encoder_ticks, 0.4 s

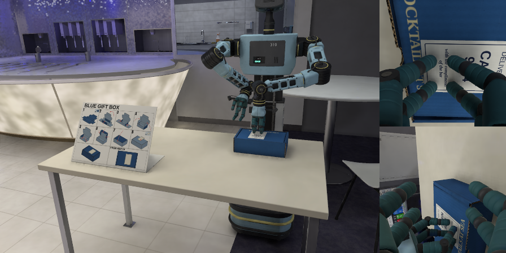R joints 88 9 -144 134 17 -110 -31, 358 -123 148, 86 -13 -50, -50 0 -87, 60, tips 19 -38 131, 19 38 131, -19 38 131, -19 -37 131. L joints 67 15 -92 85 68 -81 -111, 436 3 90, 0 0 -100, 100 -5 0, 11, tips 19 13 130, 19 -15 131, -19 -15 131, -19 12 130. Torso joints 767. Base. Camera 1924 168 612, -89 -32 -32, -33 94 -4
3053,2149,411,3577,2242,795,1696,60,19,-38,131,19,38,131,-19,38,131,-19,-37,131,2811,2217,1005,3014,2826,1129,789,11,19,13,130,19,-15,131,-19,-15,131,-19,12,130,767,0,0,2048

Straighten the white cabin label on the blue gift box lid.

3056,2151,411,3575,2243,801,1694,60,19,-38,131,19,38,131,-19,38,131,-19,-38,131,2818,2161,1023,2860,2849,1144,687,19,19,21,133,19,-15,131,-19,-15,131,-19,20,133,766,0,0,2048
